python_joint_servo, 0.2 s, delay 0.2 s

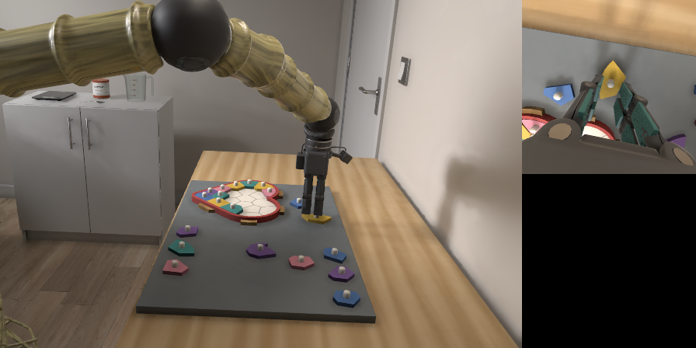R joints 110 41 47 79 -68 -65 -112, 869 -374 858, 0 0 -100, -66 -75 0, 30. Torso joints 615. Base. Camera 164 -1203 1310, 52 79 -33, 84 -54 4
arm.servo_j([1.921, 0.724, 0.817, 1.385, -1.181, -1.136, -1.947])
arm.gripper.move(0.030)
torso.move(0.615)
base.move(0.000, 0.000, 0.000)

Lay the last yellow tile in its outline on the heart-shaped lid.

arm.servo_j([1.909, 0.720, 0.811, 1.384, -1.183, -1.119, -1.946])
arm.gripper.move(0.022)
